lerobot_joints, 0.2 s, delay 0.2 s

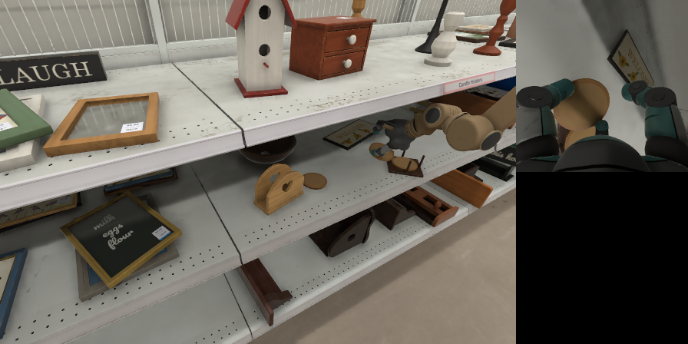R joints 13 67 157 13 47 41, 737 -132 715, 71 0 -71, 36 -86 36, 76, tips 0 -51 119, 35 20 118, -46 27 120. Torso joints 41. Camera 223 638 1169, 72 -37 -58, -46 -89 0
{"j1.pos": 13.4, "j2.pos": 67.3, "j3.pos": 156.6, "j4.pos": 13.2, "j5.pos": 46.7, "j6.pos": 40.8, "grip.pos": 57, "thumb_x.pos": 0.0, "thumb_y.pos": -51.4, "thumb_z.pos": 119.4, "index_x.pos": 34.9, "index_y.pos": 20.1, "index_z.pos": 118.0, "middle_x.pos": -46.2, "middle_y.pos": 26.7, "middle_z.pos": 119.8, "t1.pos": 41.5}

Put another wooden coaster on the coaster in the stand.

{"j1.pos": 21.4, "j2.pos": 65.3, "j3.pos": 155.7, "j4.pos": 17.7, "j5.pos": 52.4, "j6.pos": 32.0, "grip.pos": 47, "thumb_x.pos": 0.0, "thumb_y.pos": -42.9, "thumb_z.pos": 117.9, "index_x.pos": 34.3, "index_y.pos": 19.4, "index_z.pos": 117.7, "middle_x.pos": -33.7, "middle_y.pos": 19.2, "middle_z.pos": 117.3, "t1.pos": 41.4}
